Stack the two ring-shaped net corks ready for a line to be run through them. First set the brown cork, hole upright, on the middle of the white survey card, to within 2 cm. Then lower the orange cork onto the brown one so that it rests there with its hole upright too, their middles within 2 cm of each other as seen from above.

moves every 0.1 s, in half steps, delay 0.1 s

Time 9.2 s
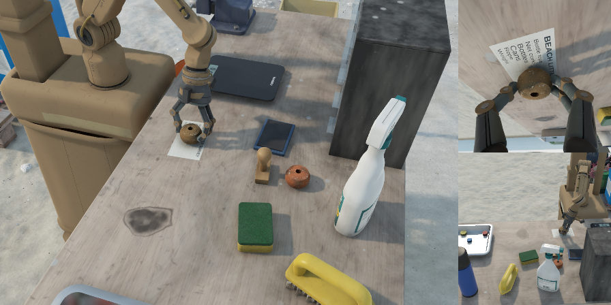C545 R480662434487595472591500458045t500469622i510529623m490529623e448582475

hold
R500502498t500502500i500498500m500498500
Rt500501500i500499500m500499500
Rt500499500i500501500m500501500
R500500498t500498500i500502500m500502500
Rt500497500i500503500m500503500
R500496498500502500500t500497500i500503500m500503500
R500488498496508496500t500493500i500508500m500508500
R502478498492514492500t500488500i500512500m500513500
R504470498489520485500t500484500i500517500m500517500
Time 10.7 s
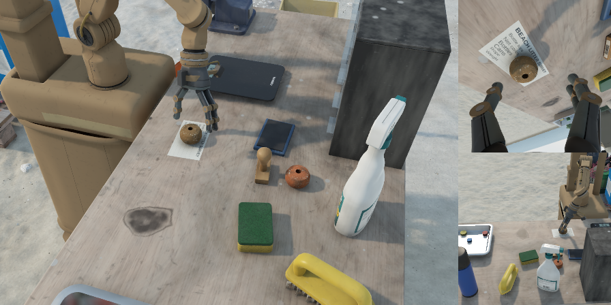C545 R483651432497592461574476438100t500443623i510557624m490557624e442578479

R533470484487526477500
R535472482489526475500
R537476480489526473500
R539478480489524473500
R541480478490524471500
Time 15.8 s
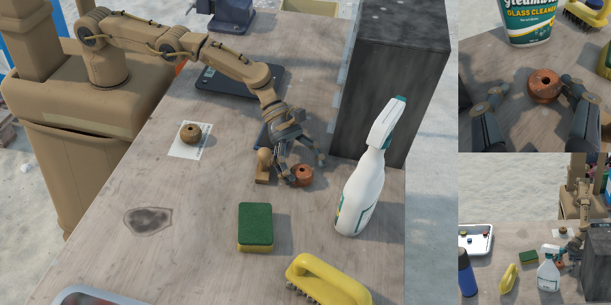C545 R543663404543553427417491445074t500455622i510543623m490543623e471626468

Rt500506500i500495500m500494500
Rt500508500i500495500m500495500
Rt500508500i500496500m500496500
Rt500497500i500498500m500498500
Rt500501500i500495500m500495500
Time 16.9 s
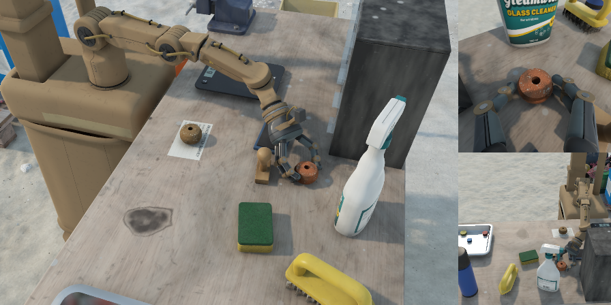C545 R543663404543553427417491445051t500466622i510531623m490531623e471626468

Rt500501500i500501500m500501500
hold
Rm500502500
hold
Rt500503500i500497500m500497500
Rt500505500i500496500m500495500
Rt500502500i500499500m500499500
Rt500503500i500497500m500498500
R500498500
R500488500t500504500m500497500
R500474502t500504499i500497499
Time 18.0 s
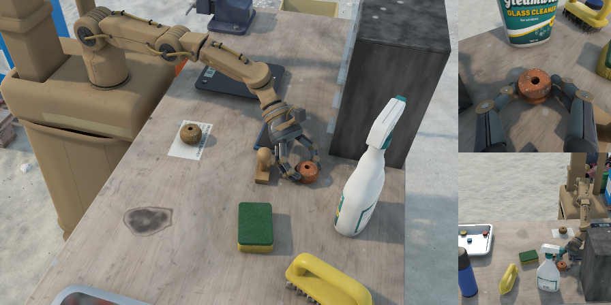C545 R543663404543553427417491445046t500469622i510530623m490530623e471626468

R502460506
R502448508
R498436508500504500500
R491432510500510500500
R477436513500520500500
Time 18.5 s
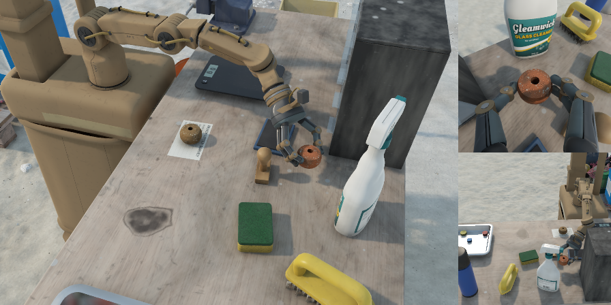C545 R543651406542553426416491446045t500469622i510529623m490530623e471619470

R461446514502528500500
R445464511500534500500
R433482508500538500500
R428492506500540500500
R428500506500540502500
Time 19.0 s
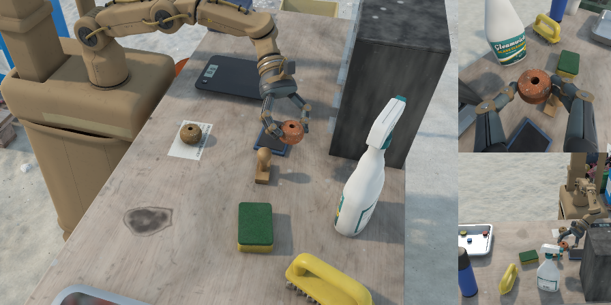C545 R531638409521553418405492470045t500469622i510529623m490530623e469607474

R427506510500540502500
R429506514500540500500
R431504520500540500500
R432506526500540502500
R434506530500540502500
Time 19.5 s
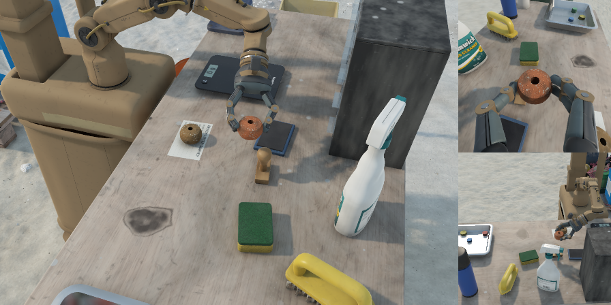C545 R511639413490553416401492507045t500469622i510529623m490530623e467600477

R438506535500540500500
R440508541502540500500
R443508543502538502500
R446510541500540502500
R448514539500540500500
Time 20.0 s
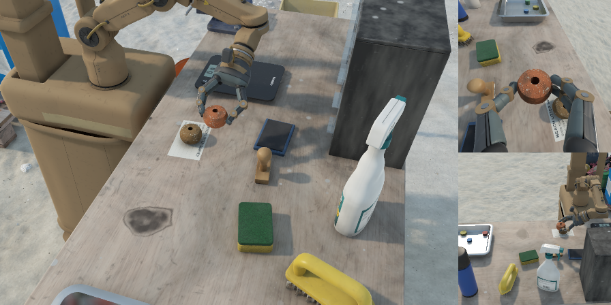C545 R494640424461553425409491541045t500469622i510529623m490530623e466598480

R452520535500540500500
R458526528502540502500
R471532518502538502500
R483534509500534500500
R492528502500526500500
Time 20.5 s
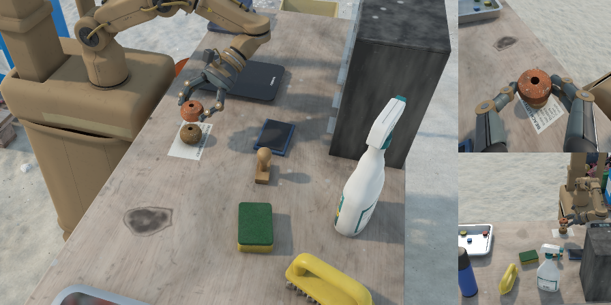C545 R482646433436553444430491571045t500469622i510529623m490530623e468603479

R496518500500516500500
hold
R500502498
R500500498502500500500
hold
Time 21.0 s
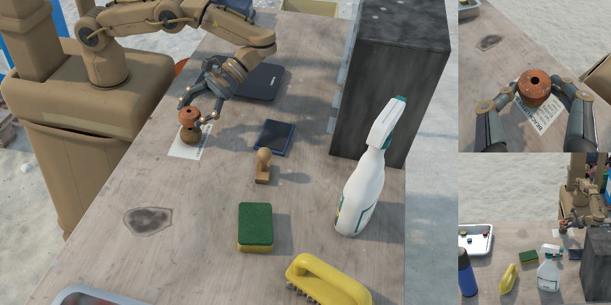C545 R481650434429553453441491580045t500469622i510529623m490530623e471610476

R500500498500500500500
Ri500497500m500496499
R498502498
R498512496
R498522496
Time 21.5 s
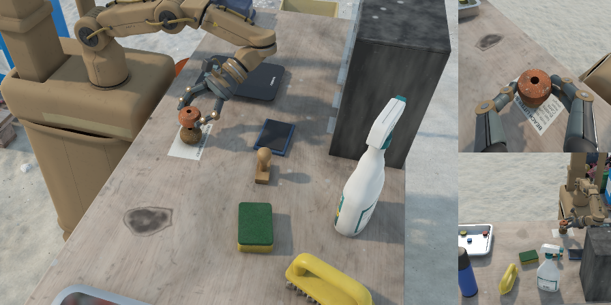C545 R481650434429553453441491580045t500469622i510529623m490529623e471610476

R498522498
R498518498
hold
hold
R500502498
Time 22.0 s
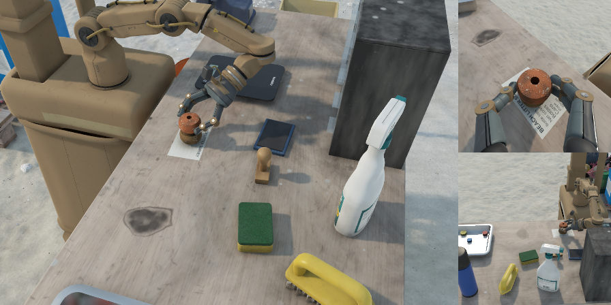C545 R480655434429553453441491580045t500469622i510529623m490529623e471612476

hold
Rt500503500i500498500m500498500
Rt500501500i500499500m500499500
Rt500499500i500501500m500501500
Rt500499500i500501500m500501500
Rt500498500i500502500m500502500
Rt500497500i500503500m500503500
R500494498t500494500i500507500m500506500
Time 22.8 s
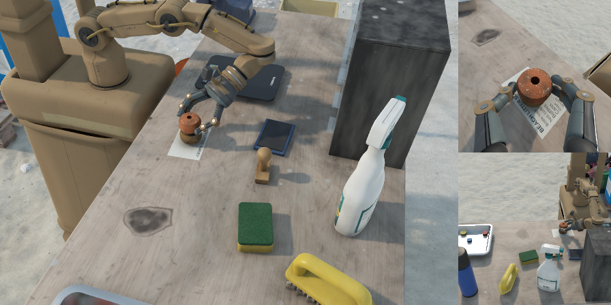C545 R480655434429553453441491580048t500467622i510531623m490530623e471612476

R504478502500496500500t500489500i500512500m500512500
R508462504500492500500t500485500i500516500m500516500
R515440511500486500500t500486500i500515500m500515500
R523422515500480500500
R523422515500478500500
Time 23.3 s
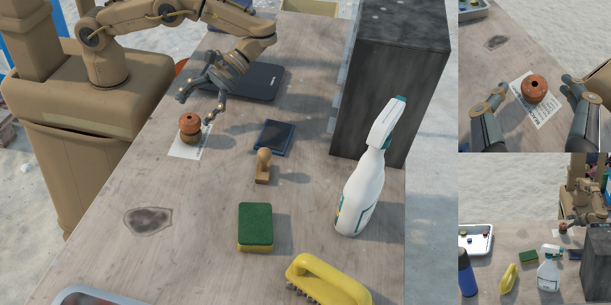C545 R483644436434553448434491575081t500451622i510548623m490547623e470607479

R521434515500476500500
R515452511500478500500m500501500
R510470507500484502500
R506486502500492502500
R502496498
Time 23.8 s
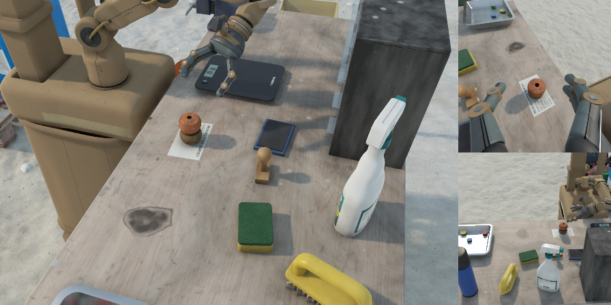C545 R488630440444553436421491561087t500449622i510550623m490550623e467598484

hold
hold
hold
hold
hold
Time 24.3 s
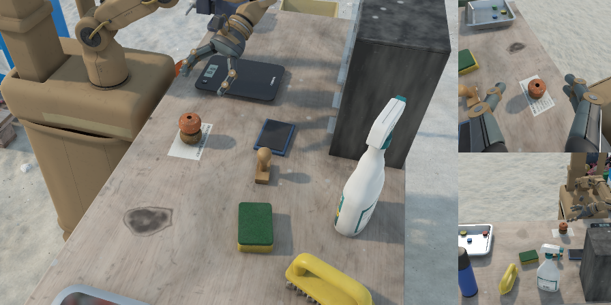C545 R488630439444553436421491561087t500449622i510550623m490550623e467598485

hold
hold
hold
hold
hold
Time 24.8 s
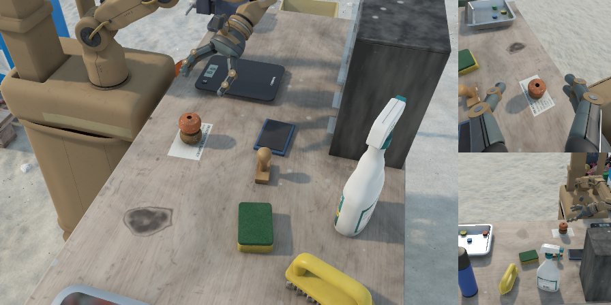C545 R488630439444553436421491561087t500449622i510550623m490550623e467598485

done
